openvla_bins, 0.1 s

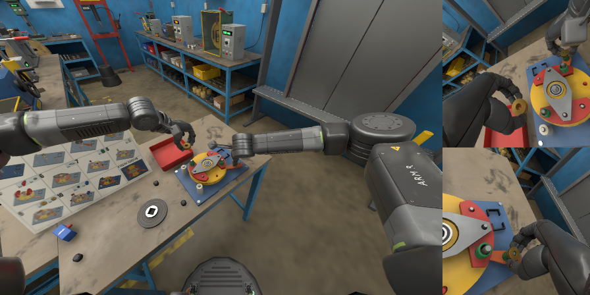R 65 60 670, -1 71 70, 12 -69 71, 19, tips 16 31 124, 24 65 125, 6 64 124, -10 42 56, -22 42 51. L -142 -9 595, 0 71 71, -56 58 -58, 26, tips 16 -27 124, 24 -69 125, 6 -67 125, -10 -43 56, -22 -42 51. Base. Head 0 45. Camera 582, 0 -71 -71

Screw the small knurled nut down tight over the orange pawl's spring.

128 127 128 128 160 160 11 128 128 128 128 128 128 128 128 128 128 128 128 128 128 128 128 128 128 128 128 128 31 128 128 128 128 128 128 128 128 128 128 128 128 128 128 128 128 128 128 128 128
